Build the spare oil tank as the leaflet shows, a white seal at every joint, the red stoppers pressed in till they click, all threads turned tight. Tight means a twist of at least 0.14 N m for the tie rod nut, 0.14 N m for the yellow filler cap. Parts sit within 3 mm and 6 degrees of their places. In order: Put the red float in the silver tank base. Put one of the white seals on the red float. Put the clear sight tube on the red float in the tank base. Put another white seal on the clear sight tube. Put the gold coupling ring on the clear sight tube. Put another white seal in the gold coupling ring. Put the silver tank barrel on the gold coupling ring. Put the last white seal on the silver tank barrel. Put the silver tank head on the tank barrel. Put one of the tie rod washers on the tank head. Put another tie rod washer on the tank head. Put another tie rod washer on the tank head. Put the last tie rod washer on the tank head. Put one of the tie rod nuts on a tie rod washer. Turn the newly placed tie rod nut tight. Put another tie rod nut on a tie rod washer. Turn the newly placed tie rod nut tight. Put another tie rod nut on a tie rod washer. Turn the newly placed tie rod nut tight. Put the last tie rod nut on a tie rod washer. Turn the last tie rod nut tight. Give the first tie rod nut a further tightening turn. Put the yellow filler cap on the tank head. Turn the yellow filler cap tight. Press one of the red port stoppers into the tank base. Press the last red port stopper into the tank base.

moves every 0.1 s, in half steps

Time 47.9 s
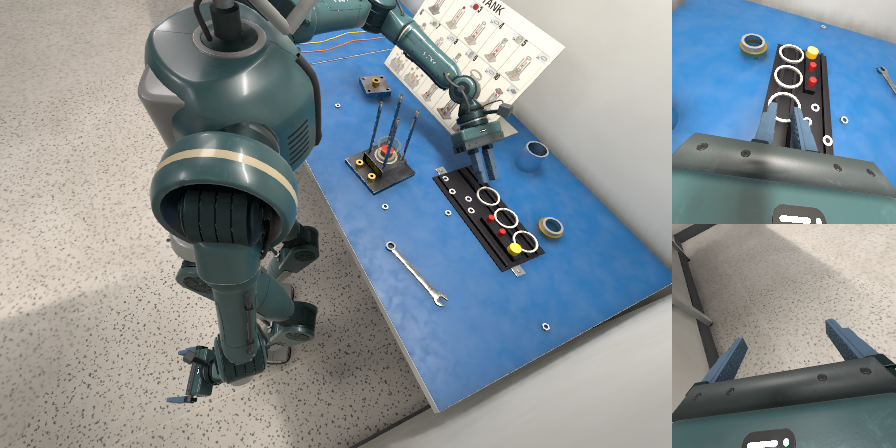C557 R410776297418557502502500600110e470671287 L603659386533557425408500460021e532612478

hold
hold
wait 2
L505504484
L509512469
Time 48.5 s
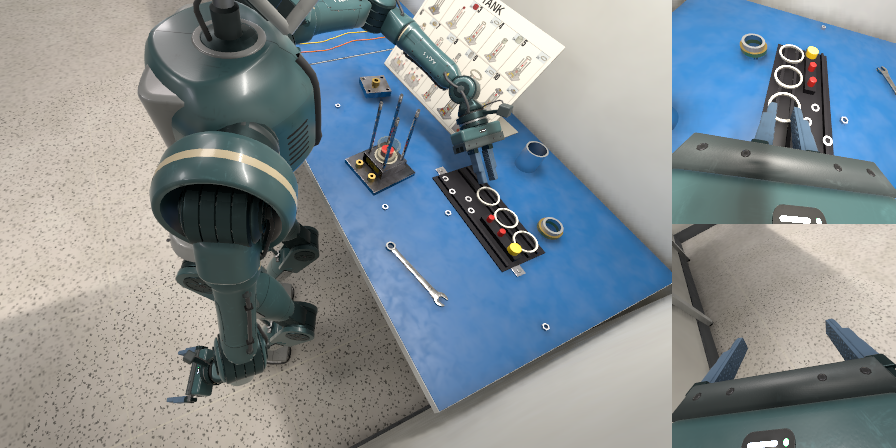C557 R410776297418557502502500600110e470671287 L603659385533557425408500460021e533612478

L511518463503500500500
L509520472
L506518482
L502520494
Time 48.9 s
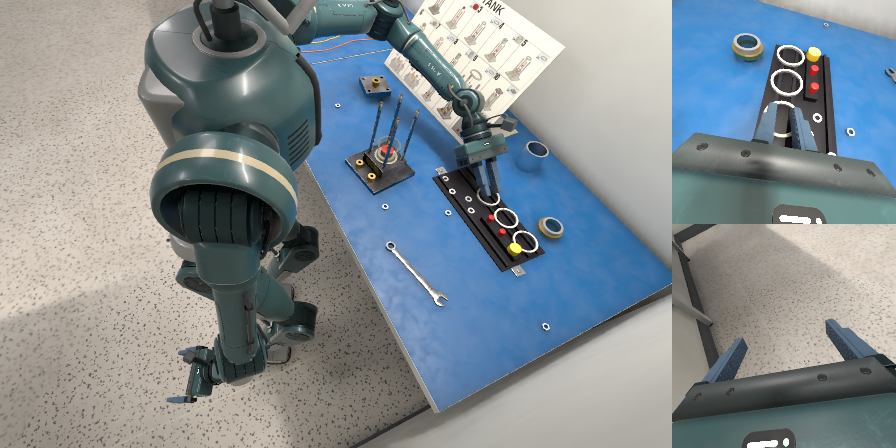C557 R410776297418557502502500600110e470671287 L605663379533558425408500460021e537613472

hold
L500504500500500500511
hold
hold
